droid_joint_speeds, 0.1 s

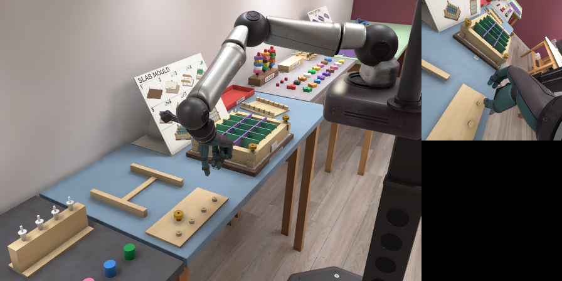R joints -24 84 61 72 107 -102 1, 385 348 956, -1 0 -100, 0 -100 0, 33, tips 15 23 124, 24 71 125, 6 71 125, -10 40 66, -22 39 59. Torso joints 861. Base. Camera -125 1206 1524, 46 -77 -44, -86 -52 1

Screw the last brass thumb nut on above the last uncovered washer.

[-0.57, 0.14, -0.16, -0.58, -0.50, 0.18, -1.09, 0.66, 0.000, 0.000, 0.000, 0.000, 0.000, 0.000, 0.000, 0.000, 0.000, 0.000, 0.000, 0.000, 0.000, 0.000, 0.000, 0.000, 0.000, 0.000, 0.00]
